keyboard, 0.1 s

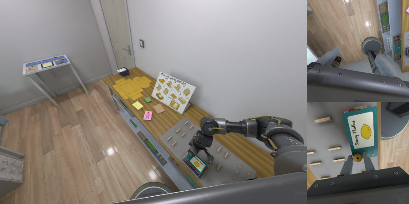R 264 733 238, 0 100 0, -73 0 -68, 31. L -501 251 158, 0 100 0, 99 0 12, 110. Base. Head -7 46. Camera 821, 0 72 70, 100 0 0

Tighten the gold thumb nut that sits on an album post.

R> q12
